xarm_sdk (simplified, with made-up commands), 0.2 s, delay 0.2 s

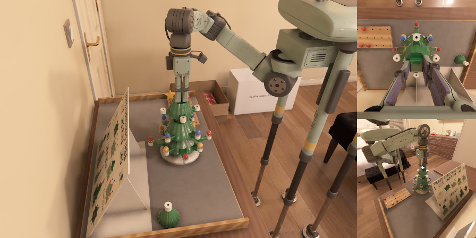R 660 109 276, 0 0 -100, 0 100 0, 29. Base. Camera 798 901 756, -13 -80 -59, -99 16 0
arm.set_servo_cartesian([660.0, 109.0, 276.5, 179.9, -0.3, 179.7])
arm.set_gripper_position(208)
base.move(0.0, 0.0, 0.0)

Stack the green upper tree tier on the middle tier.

arm.set_servo_cartesian([660.0, 109.1, 251.8, 179.9, -0.3, 179.7])
arm.set_gripper_position(139)
base.move(-0.2, -0.2, 0.0)
